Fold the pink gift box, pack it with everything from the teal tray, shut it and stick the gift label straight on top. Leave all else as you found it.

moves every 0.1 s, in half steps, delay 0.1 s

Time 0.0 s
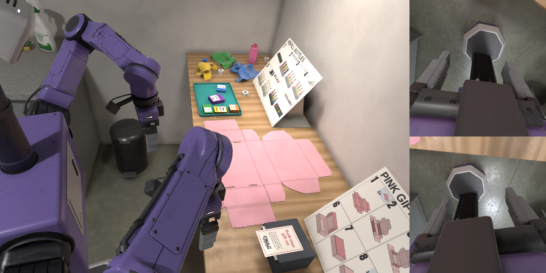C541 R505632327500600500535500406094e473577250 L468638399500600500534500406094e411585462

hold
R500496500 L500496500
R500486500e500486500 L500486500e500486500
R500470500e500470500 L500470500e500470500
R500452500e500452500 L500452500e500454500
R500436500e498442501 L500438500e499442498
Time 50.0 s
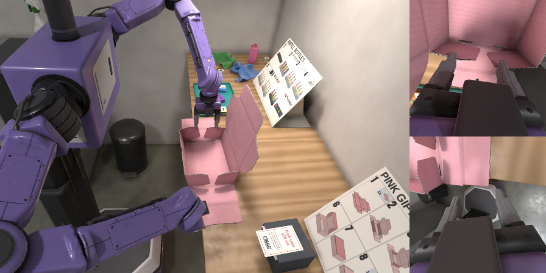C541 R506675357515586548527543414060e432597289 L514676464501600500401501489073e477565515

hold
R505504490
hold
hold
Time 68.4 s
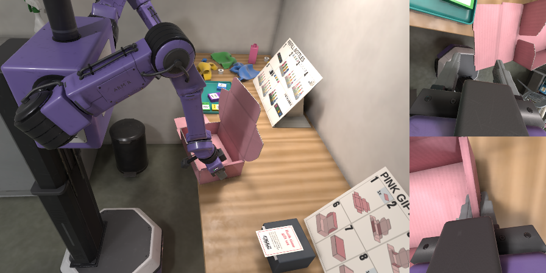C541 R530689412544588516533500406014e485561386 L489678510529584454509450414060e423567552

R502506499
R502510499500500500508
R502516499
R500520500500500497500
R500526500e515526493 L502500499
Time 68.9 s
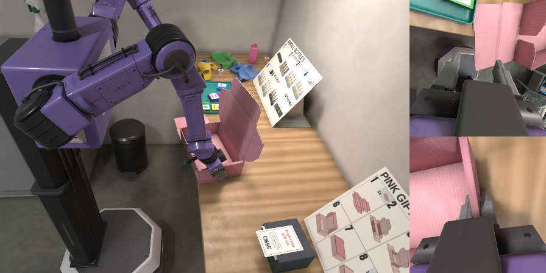C541 R530690412544588516533501406014e486562386 L489678510529584454508450414060e423567552

R500530500500500497500e518528487
R500526500e515524490
hold
hold
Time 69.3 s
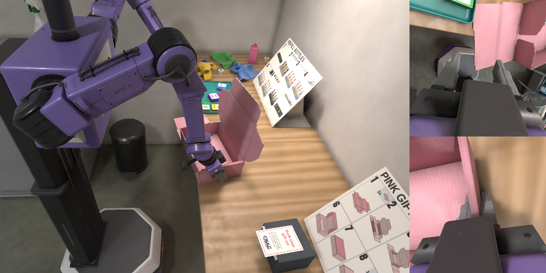C541 R530691412545588516533500406015e487563385 L489678510529584454508450414060e423567552

hold
hold
R500502500500500497490
R502490499500500500500
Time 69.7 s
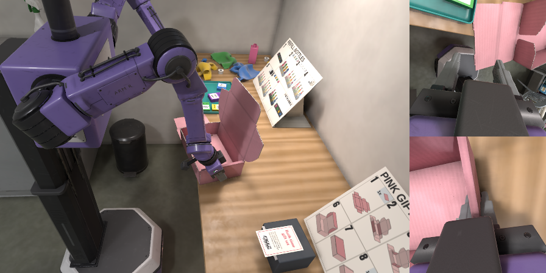C541 R530692412544588516533500406014e487564385 L489678510529584454508450414060e424567552

R501486502
hold
R498488501
R497494500
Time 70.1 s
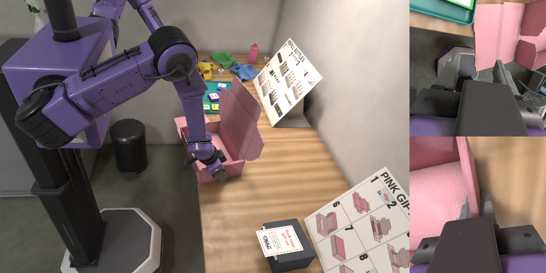C541 R530690412544588515533500405013e487562385 L489678510529584454509450414060e423567552

R500500500
R502506499500500500509
R502512499502500499500
R500518500503500495500
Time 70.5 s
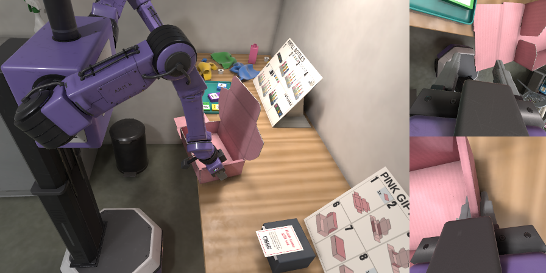C541 R530690412544588515533500405014e486562385 L489678510529584454509450414060e423567552

R498522501503500492500
R497524500505500490500
R497524500
R494522500503500492500
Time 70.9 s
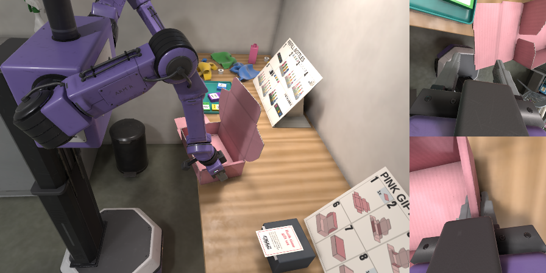C541 R531692412546588516533500405014e488564384 L489678510529584454508450414060e424567552

R494520500
hold
hold
hold
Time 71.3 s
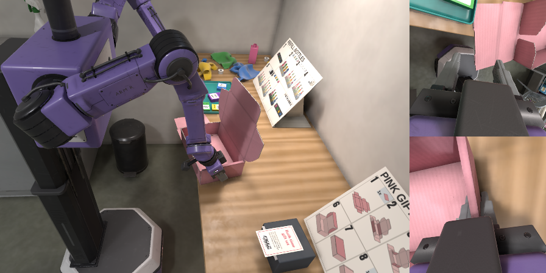C541 R531692412546587516533500405014e488564384 L489678510529584454508450414060e424567552

hold
hold
hold
R494514500500498494490
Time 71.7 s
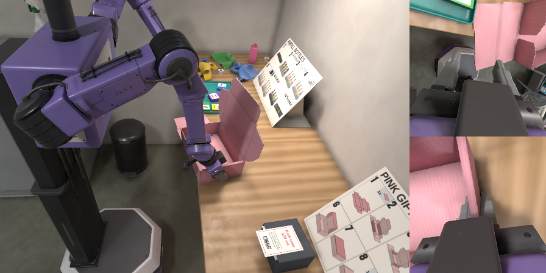C541 R531692412546587516533500405014e488564384 L489678510529584454508450414060e424567552

R492508497500500497500
R481508484500506497500e505504490
R470508471500516497500e509502479
R461508457500524497500e509502477
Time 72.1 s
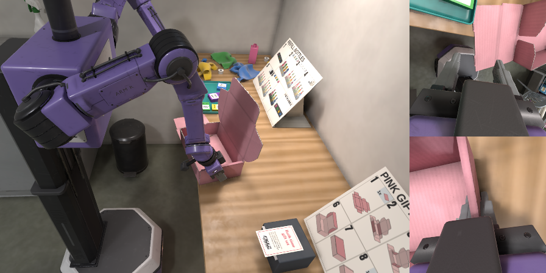C541 R530692411546587516532500405013e488564384 L489678510529584454508450414060e424567552

R456508451500530497500
R454508450502532496500
R456510451502530496500
R466510463500522497500
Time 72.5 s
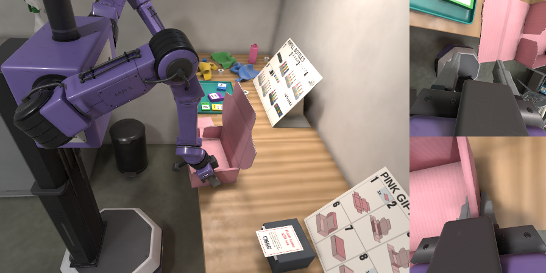C541 R523692404548587509517500402013e488563382 L489678510529584454508450414060e423567552

hold
hold
R494510492
hold
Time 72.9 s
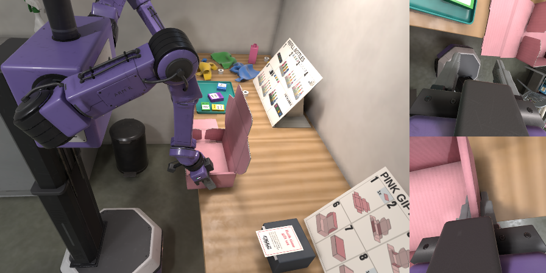C541 R520692401549587505510500401013e488562381 L489678510529584454508450414060e423567552

R495510494502500499500
hold
hold
R496510495500500500500
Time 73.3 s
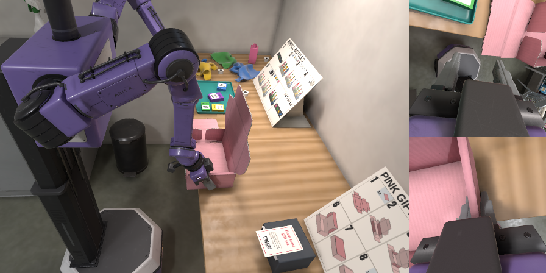C541 R520692401549587505510500400013e488562380 L489678510529584454508450414060e423567552

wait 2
R497510497
hold
L500506500
L501534507493500498500e502536512
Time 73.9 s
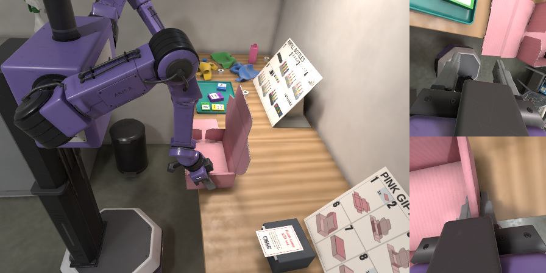C541 R520692401549587505510500400013e488562380 L489678510529584454508450414060e424567552

L502568514486500499500e501576523
L503598510480500498500e501614528
L504614499477500498500e489646528
L505614485479498497500e447680518
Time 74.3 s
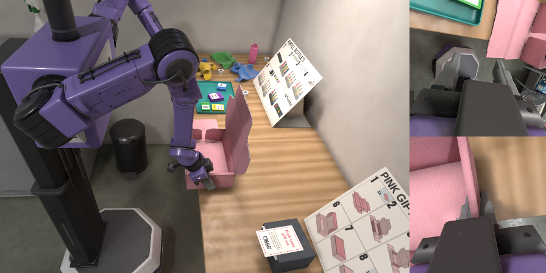C541 R520692401549587505510501400013e488562380 L489683511529582451508447416060e424575555

L503610476482496497500e412708499
L507590452487496498500e411696482
L510566428e434662469
L512518427e465588477
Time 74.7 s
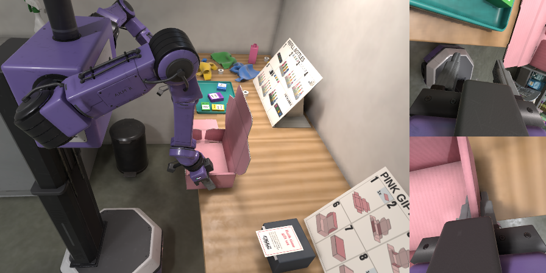C541 R520692401549587505510500400013e488562380 L490702508530575441507436423060e415603556

L513470441504498502500e493508498
L512432458508500501500e521440516
R498510501 L509412464510500502500e545394525
L512408456510500502500e561376519
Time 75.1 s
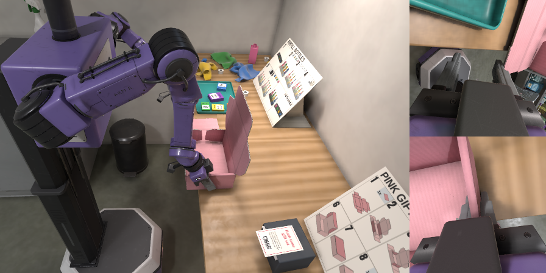C541 R520692400549587504509500400013e488562380 L492702500531575442508437423058e411610554

L515408453511500501500
L522414452513500502500
L528418450515502503500
L536424446518500503500
